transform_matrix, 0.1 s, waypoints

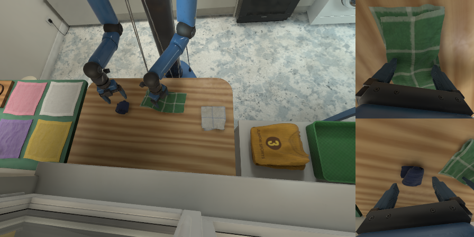R 446 -201 240, 16 6 -99, -35 94 0, 88. L 410 41 157, 0 0 -100, -87 49 0, 91. Base. Camera 812 276 1028, -31 -14 -94, -8 99 -12
right matrix: -0.924 -0.346 0.162 0.446 -0.341 0.938 0.058 -0.201 -0.172 -0.002 -0.985 0.240; gripper: 0.088
left matrix: -0.493 -0.870 -0.002 0.410 -0.870 0.493 0.004 0.041 -0.003 0.004 -1.000 0.157; gripper: 0.091
base: 0.000 0.000 0.000

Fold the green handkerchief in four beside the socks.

right matrix: -0.921 -0.354 0.165 0.446 -0.349 0.935 0.059 -0.200 -0.175 -0.004 -0.985 0.240
left matrix: -0.523 -0.852 -0.003 0.411 -0.852 0.523 0.005 0.041 -0.003 0.005 -1.000 0.167
